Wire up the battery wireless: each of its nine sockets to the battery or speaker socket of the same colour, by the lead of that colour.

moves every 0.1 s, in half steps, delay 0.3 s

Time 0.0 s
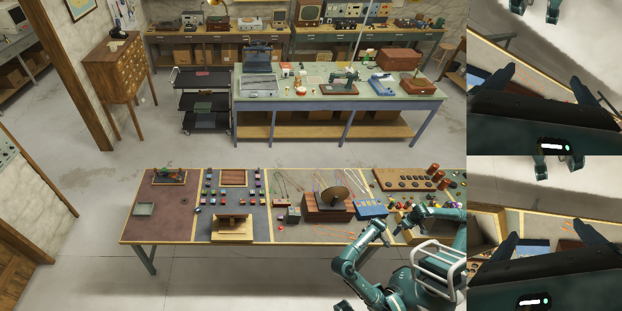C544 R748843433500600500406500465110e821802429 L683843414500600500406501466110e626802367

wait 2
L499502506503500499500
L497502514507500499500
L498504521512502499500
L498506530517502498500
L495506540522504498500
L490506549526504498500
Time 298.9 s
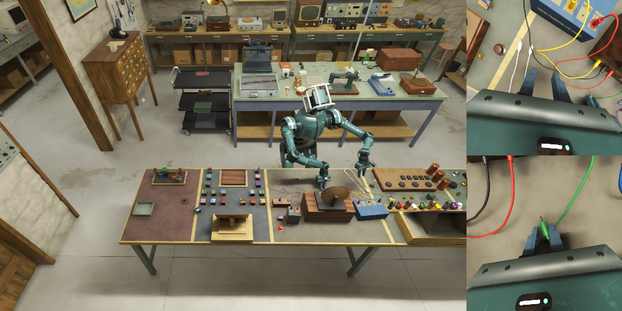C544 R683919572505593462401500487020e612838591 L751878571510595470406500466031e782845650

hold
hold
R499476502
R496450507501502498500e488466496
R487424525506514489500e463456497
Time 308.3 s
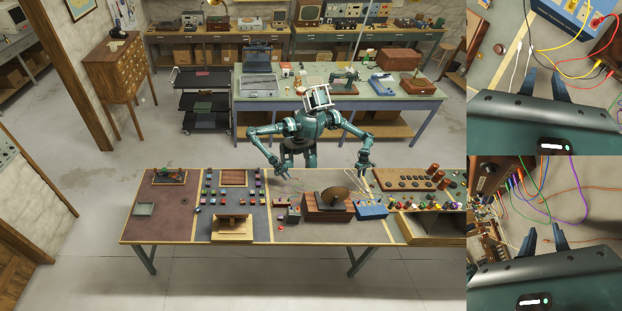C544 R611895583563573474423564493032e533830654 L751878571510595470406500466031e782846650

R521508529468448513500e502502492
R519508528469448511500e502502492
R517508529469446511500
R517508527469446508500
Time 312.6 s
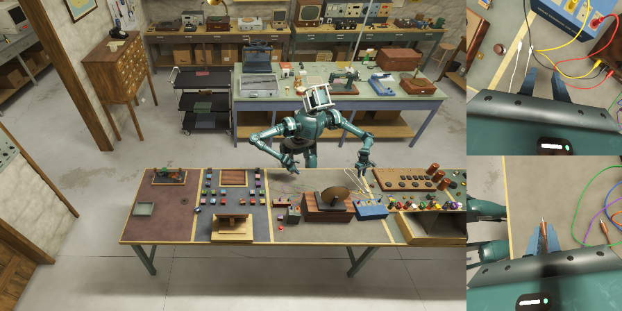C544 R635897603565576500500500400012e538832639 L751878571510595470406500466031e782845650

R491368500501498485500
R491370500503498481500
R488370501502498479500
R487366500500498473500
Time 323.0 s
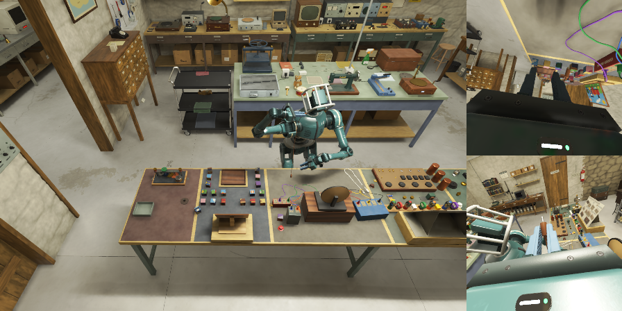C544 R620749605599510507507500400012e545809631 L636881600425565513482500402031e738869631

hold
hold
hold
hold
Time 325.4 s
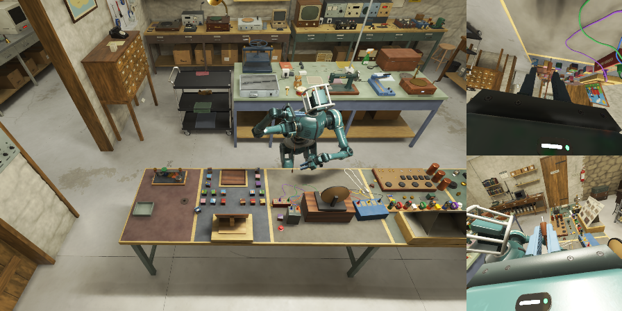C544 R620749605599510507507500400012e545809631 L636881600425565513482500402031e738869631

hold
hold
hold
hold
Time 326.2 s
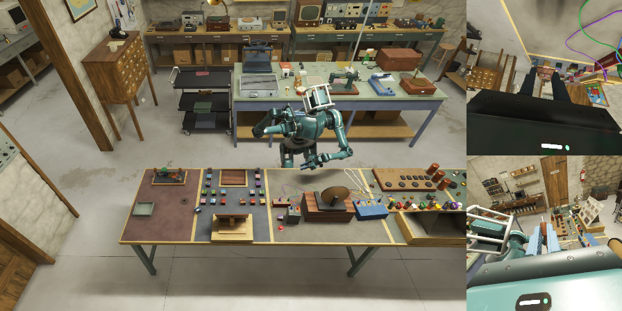C544 R620749605599510507507500400012e545809631 L636881600425565513482500402031e738869631

hold
hold
hold
hold
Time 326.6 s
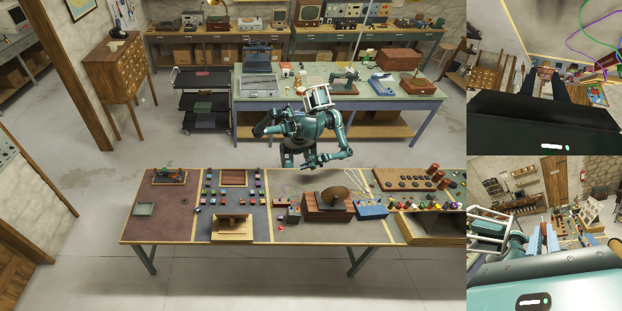C544 R620749605599510507507500400012e545809631 L636881600425565513482500402031e738869631

hold
hold
hold
hold
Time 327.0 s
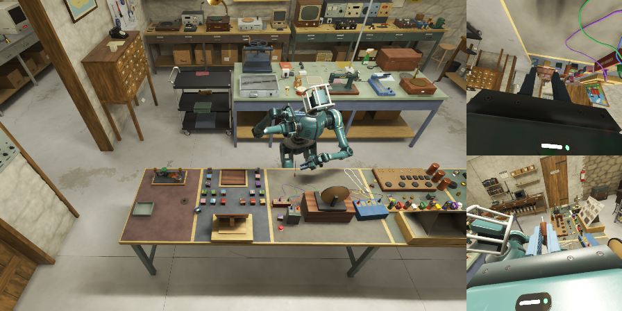C544 R620749605599510507507500400012e545809631 L636881600425565513482500402031e738869631

hold
hold
hold
hold
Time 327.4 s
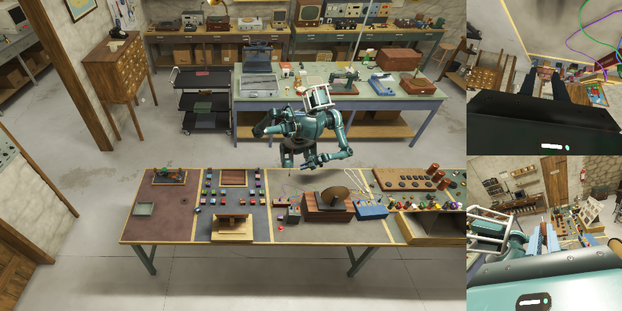C544 R620749605599510507507500400012e545809631 L636881600425565513482500402031e738869631

hold
hold
hold
hold
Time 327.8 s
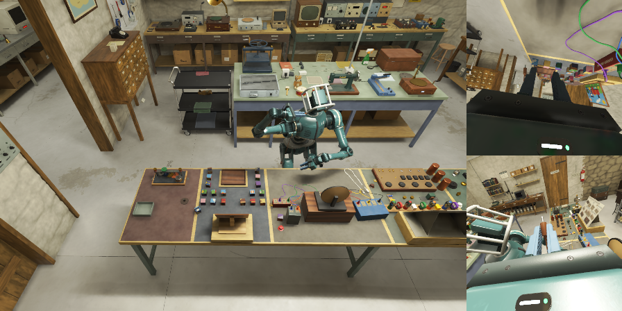C544 R620749605599510507507500400012e545809631 L636881600425565513482500402031e738869631

hold
hold
hold
hold
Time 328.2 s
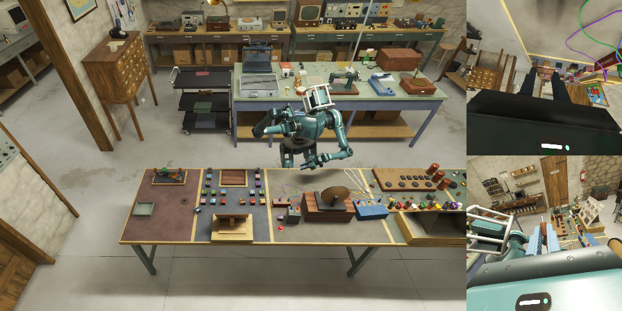C544 R620749605599510507507500400012e545809631 L636881600425565513482500402031e738869631

hold
hold
hold
hold
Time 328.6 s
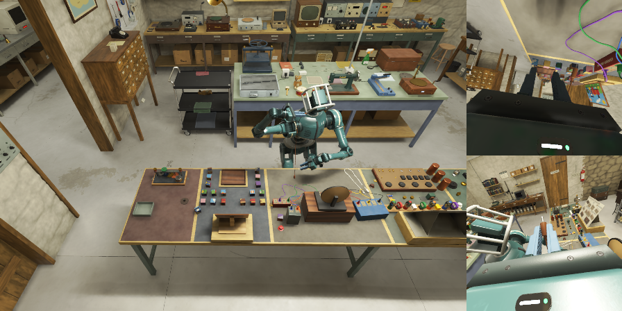C544 R620749605599510507507500400012e545809631 L636881600425565513482500402031e738869631

hold
hold
hold
hold
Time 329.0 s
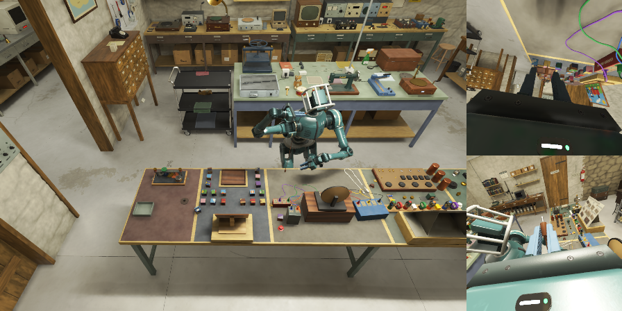C544 R620749605599510507507500400012e545809631 L636881600425565513482500402031e738869631

hold
hold
hold
hold
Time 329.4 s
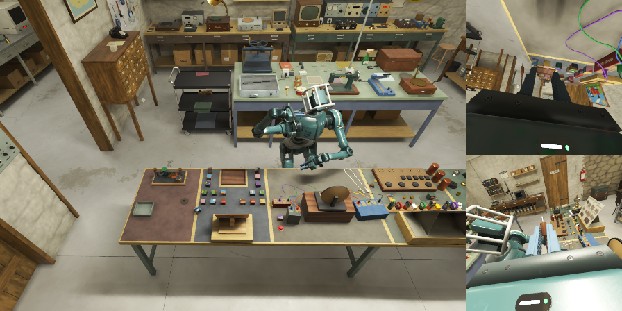C544 R620749605599510507507500400012e545809631 L636881600425565513482500402031e738869631

hold
hold
hold
hold
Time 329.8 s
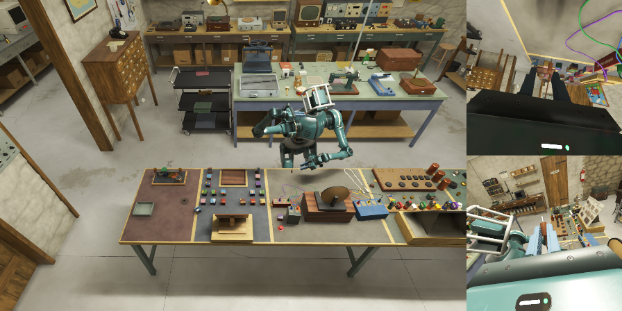C544 R620749605599510507507500400012e545809631 L636881600425565513482500402031e738869631

hold
hold
hold
hold
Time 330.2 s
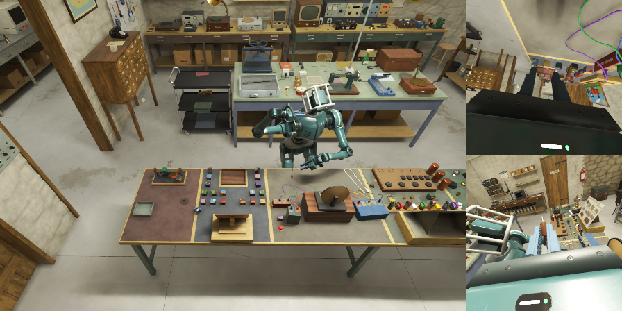C544 R620749605599510507507500400012e545809631 L636881600425565513483500402031e738869631

hold
hold
hold
hold
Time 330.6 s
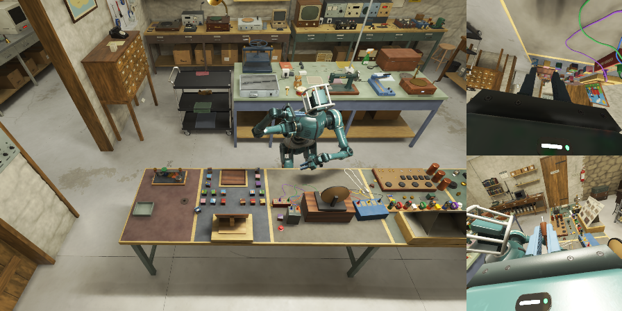C544 R620749605599510507507500400012e545809631 L636881600425565513482500402031e738869631

hold
hold
hold
hold
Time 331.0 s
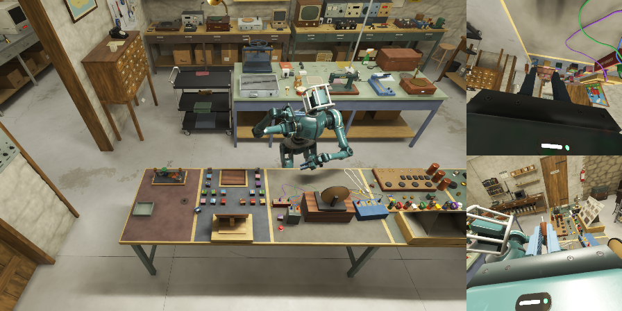C544 R620749605599510507507500400012e545809631 L636881600425565513482500402031e738869631

hold
hold
hold
hold
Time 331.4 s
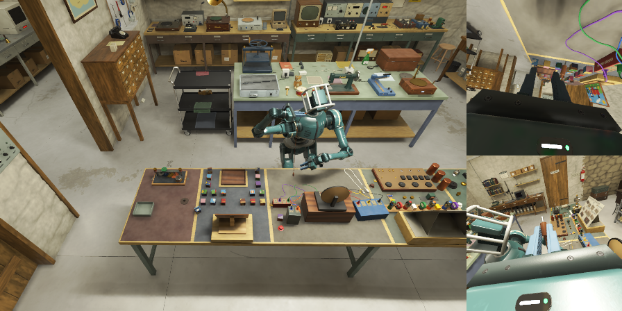C544 R620749605599510507507500400012e545809631 L636881600425565513482500402031e738869631

hold
hold
hold
L489500483
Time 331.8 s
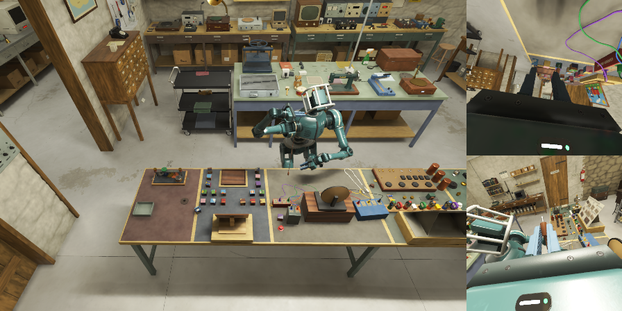C544 R620749605599510507507500400012e545809631 L636881600425565513482500402031e738869631

L475500467
L472500463
L478500468
L490500481
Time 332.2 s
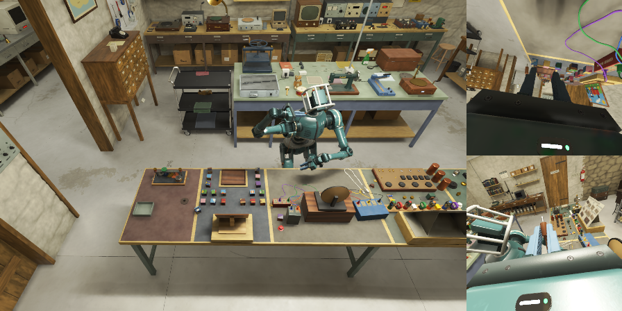C544 R620749605599510507507500400012e545809631 L635881599425565513483500402031e736869630

hold
L500500500
hold
hold
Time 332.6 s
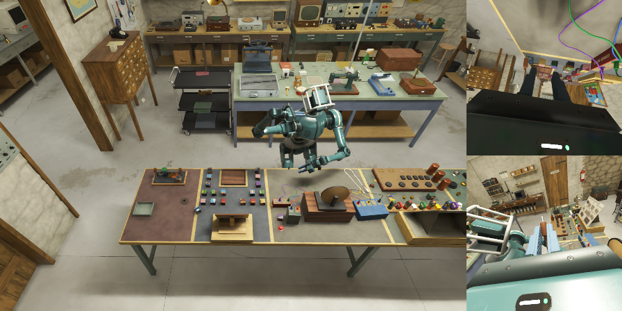C544 R620749605599510507507500400012e545809631 L630881592425565513482500402031e730866627

hold
hold
hold
hold
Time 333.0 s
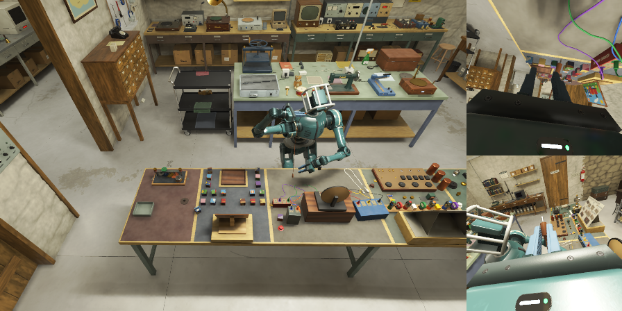C544 R620749605599510507507500400012e545809631 L630881592425565513482500402031e730866627

hold
hold
hold
hold
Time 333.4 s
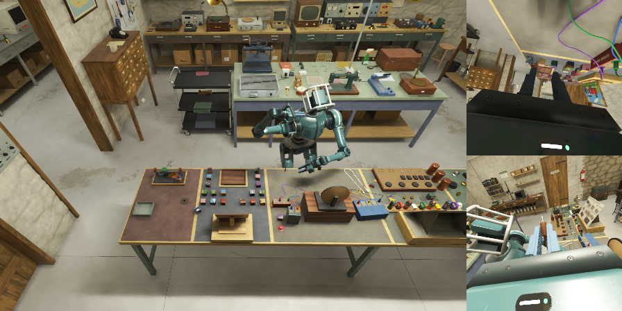C544 R620749605599510507507500400012e545809631 L630881592425565513482500402031e730866627

hold
hold
hold
hold
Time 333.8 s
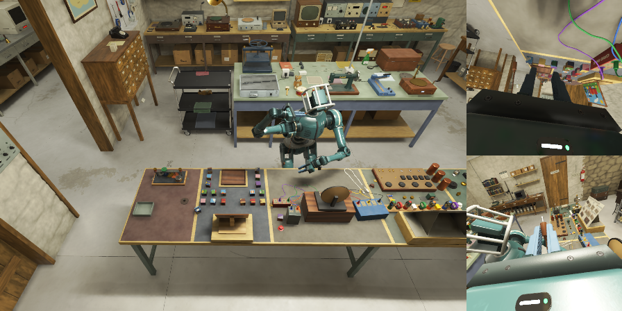C544 R620749605599510507507500400012e545809631 L630881592425565513482500402031e730866627

hold
hold
hold
hold
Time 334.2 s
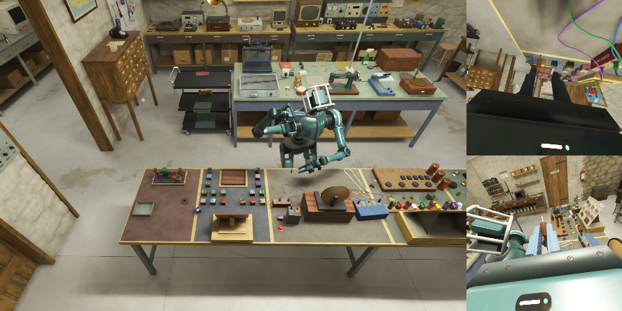C544 R620749605599510507507500400012e545809631 L630881592425565513482500402031e730866627

hold
hold
hold
hold
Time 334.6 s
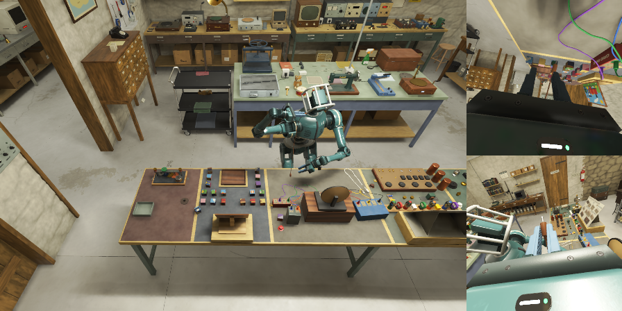C544 R620749605599510507507500400012e545809631 L630881592425565513482500402031e730866627

hold
hold
hold
hold
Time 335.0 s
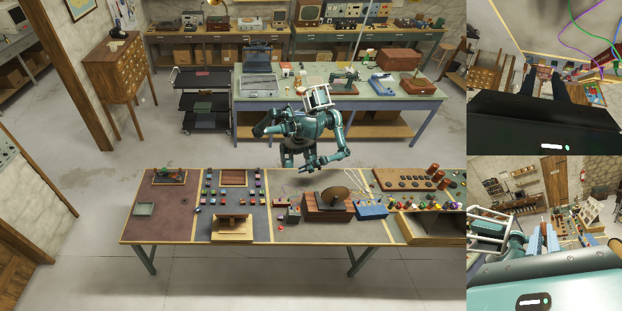C544 R620749605599510507507500400012e545809631 L630881592425565513482500402031e730866627

hold
hold
hold
hold
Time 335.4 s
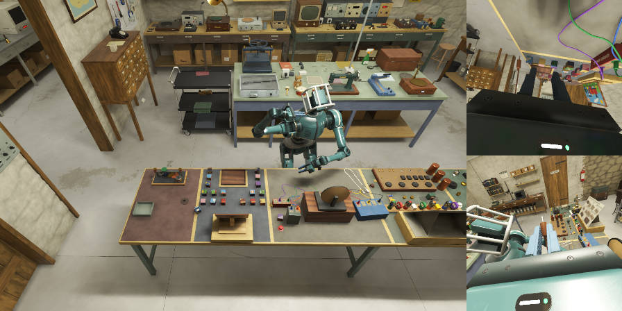C544 R620749605599510507507500400012e545809631 L630881592425565513482500402031e730866627

hold
hold
hold
hold
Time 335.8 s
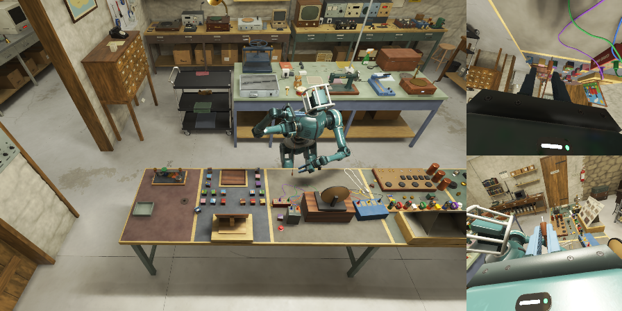C544 R620749605599510507507500400012e545809631 L630881592425565513482500402031e730866627

hold
hold
hold
hold
